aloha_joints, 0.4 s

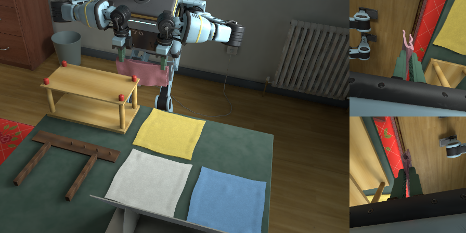R joints 138 12 -83 98 103 -99 -3, 456 4 175, 0 -1 -100, -100 0 0, 8. L joints 140 47 -85 116 106 -100 -20, 454 203 174, -1 0 -100, 100 0 -1, 8. Torso joints 262. Base. Camera 1713 523 981, -75 -15 -65, -25 97 7
[2.452, 0.829, -1.489, 2.020, 1.858, -1.740, -0.346, 0.08, 2.413, 0.217, -1.445, 1.706, 1.805, -1.721, -0.050, 0.08, 0.262, 0.000, 0.000, 0.000]

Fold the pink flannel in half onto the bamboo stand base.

[2.451, 0.829, -1.489, 2.018, 1.857, -1.740, -0.347, 0.06, 2.412, 0.215, -1.446, 1.703, 1.805, -1.722, -0.052, 0.06, 0.262, -0.007, -0.033, 0.001]
